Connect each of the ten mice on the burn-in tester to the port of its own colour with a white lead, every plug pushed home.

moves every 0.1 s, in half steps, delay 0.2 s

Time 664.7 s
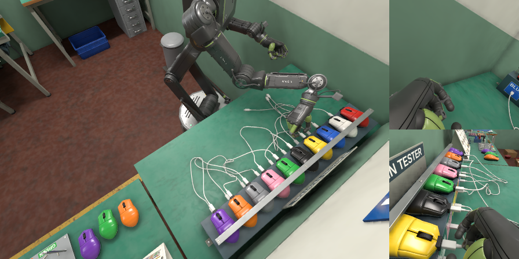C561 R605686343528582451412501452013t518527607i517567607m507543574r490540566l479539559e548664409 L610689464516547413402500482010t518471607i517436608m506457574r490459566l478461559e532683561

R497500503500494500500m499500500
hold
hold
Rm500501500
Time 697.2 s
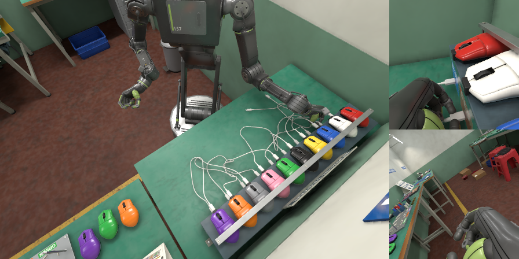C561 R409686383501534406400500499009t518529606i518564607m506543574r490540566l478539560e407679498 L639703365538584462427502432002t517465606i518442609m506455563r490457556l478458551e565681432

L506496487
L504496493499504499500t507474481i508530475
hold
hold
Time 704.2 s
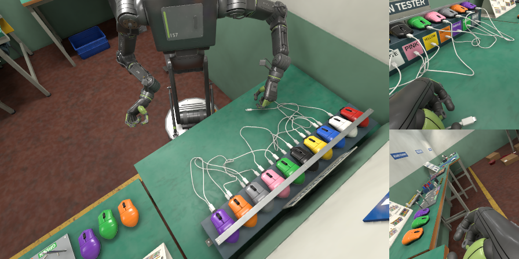C561 R425686358525534409404500473009t518529606i518564607m506543574r490540566l478539560e393679468 L567699396450587496492500600010t518471606i518435608m507457574r490460566l479461559e596645496

L500504500
L500500500
hold
hold
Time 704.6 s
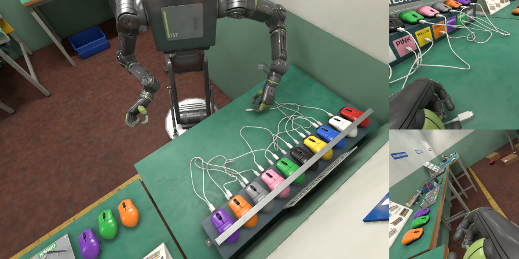C561 R425686358525534409404500473009t518529606i518564607m506543574r490540566l478539560e393679468 L566705396450587498496500600010t518471606i518435608m507457574r490460566l479461559e596647495

L499498499e475532507
Le445566513
Le431578508
Le428574500
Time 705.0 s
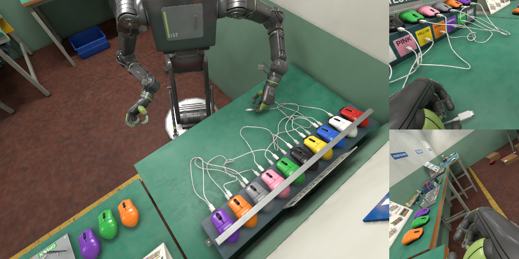C561 R425686358525534409404500473009t518529606i518564607m506543574r490540566l478539560e393679468 L566705396450587498496500600010t518471606i518435608m507457574r490460566l479461559e594650496

Le424570489
Le424566480
Le422562473
L499500499e422558465
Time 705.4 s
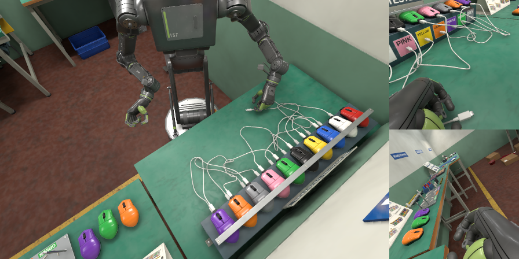C561 R425686358525534409404500473009t518529606i518564607m506543574r490540566l478539560e393679468 L566705396450587497496501600010t518471606i518435608m507457574r490460566l479461559e578666496

Le424552456
L499500499503500500500e426546450
L499498499e429538444
Le429532439
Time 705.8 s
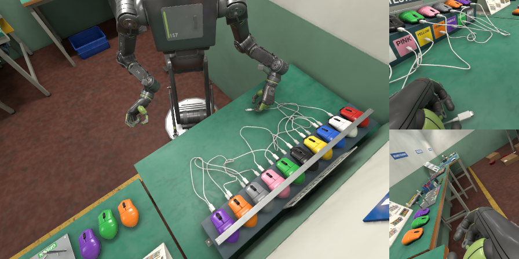C561 R425686358525534409404500473009t518529606i518564607m506543574r490540566l478539560e393679468 L566705396450587497496501600010t518471606i518435608m507457574r490460566l479461559e560679489

Le431526436
Le440520435
L499500499e464510457
Le488502484
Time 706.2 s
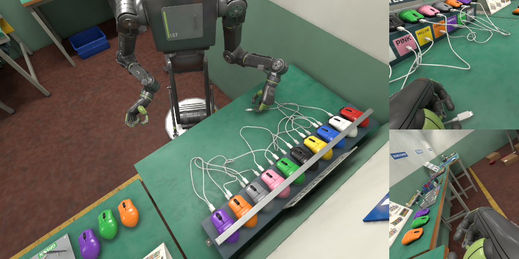C561 R425686358525534409404500473009t518529606i518564607m506543574r490540566l478539560e393679468 L566705396450586498496500600010t518471606i518435608m507457574r490460566l479461559e545687476

hold
hold
hold
L493508496t500502500i500498500e505498512
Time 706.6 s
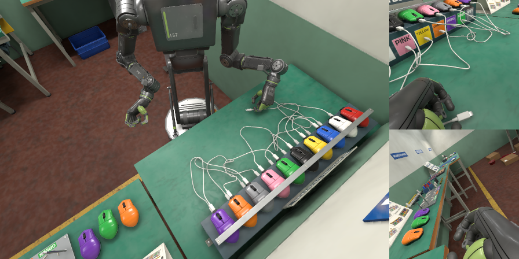C561 R425686358525534409404500473009t518529606i518564607m506543574r490540566l478539560e393679468 L566705396450587498496500600010t518471606i518435608m507457574r490460566l479461559e540688470

L485518489e508496524
L484522491500502500500e508496524
L490520493e505498518
L494520497e505498515
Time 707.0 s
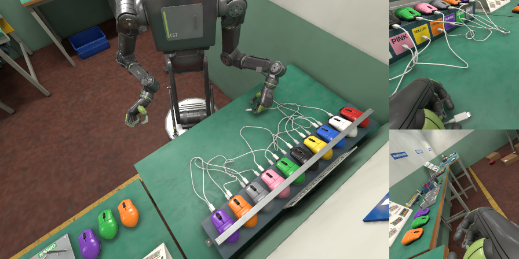C561 R425686358525534409404500473009t518529606i518564607m506543574r490540566l478539560e393679468 L564708395450587498496500600012t518472606i518434608m507457574r490460566l479461559e541687473

L499516499e505498515
L500510500e505498510
hold
Li499500500
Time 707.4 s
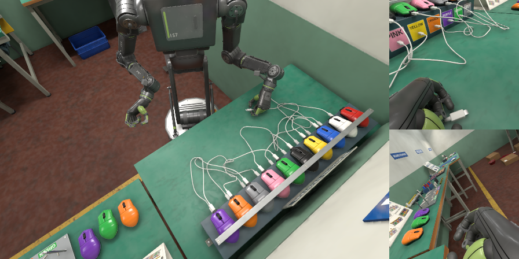C561 R425686358525534409404500473009t518529606i518564607m506543574r490540566l478539560e393679468 L563712394450587499497500600013t518473606i518433608m507457574r490460566l479461559e542687476

Lt500495500i500505500
hold
hold
Li500505500
hold
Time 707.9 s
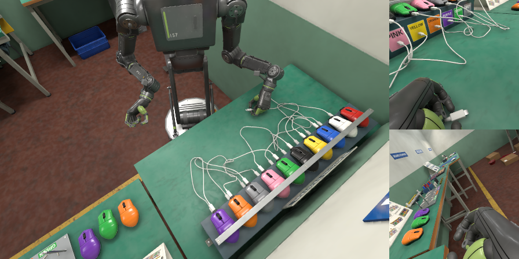C561 R425686358525534409404500473009t518529606i518564607m506543574r490540566l478539560e393679468 L563712394450587498497500600008t518470606i518437608m507457574r490460566l479461559e543687476

Lt499498500i500504500
Lt499497500i500504500
Lt500499500i500500501
Lt500497498i501504498m500500499r500500498
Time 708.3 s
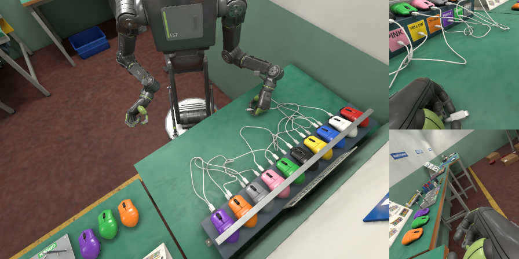C561 R425686358525534409404500473009t518529606i518564607m506543574r490540566l478539560e393679468 L563712394450587498497500600003t518467606i518441608m507457574r490460566l479461559e543687476

Lt501492495i502509495m500500497r500500497l500500497
Lt501488493i502512492
Li502512493m500500497r500500497l501500497
Lt501487494i503513493m500500497r500500497l501499498
Lm500500497l501499498
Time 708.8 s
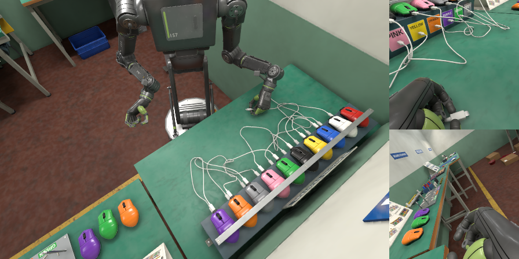C561 R425686358525534409404500473009t518529606i518564607m506543574r490540566l478539560e393679468 L563712394450587498497500600002t518466606i518442607m507456572r490460564l479461557e543687476

Lm500500497r500500497l500500498
L500498500m500500497l500500498
L500486500t501487493m500500497r500499497l500500498e515496511
L504472498500496500500t501489494i502512493m500500497r500499497l500499498e529492521
